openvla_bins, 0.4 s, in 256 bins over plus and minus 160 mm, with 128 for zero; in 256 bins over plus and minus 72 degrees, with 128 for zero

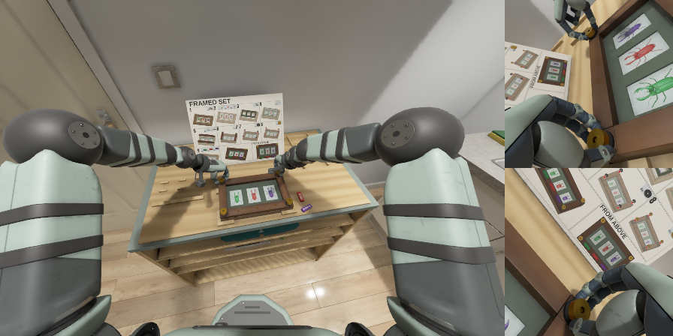R 113 17 714, 0 69 73, -19 -71 67, 15, tips 9 25 103, 20 53 105, 5 53 104, -8 36 47. L -128 49 688, 0 68 74, -78 46 -42, 16, tips 18 -25 104, 20 -54 105, 4 -53 105, -8 -36 47. Base. Head 0 47. Camera 1450, 0 -68 -74

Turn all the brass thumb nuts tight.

128 128 128 129 144 144 0 128 128 128 128 128 128 128 128 128 128 128 128 127 128 128 128 128 128 62 131 142 132 129 120 130 128 121 130 128 128 128 128 128 128 128 128
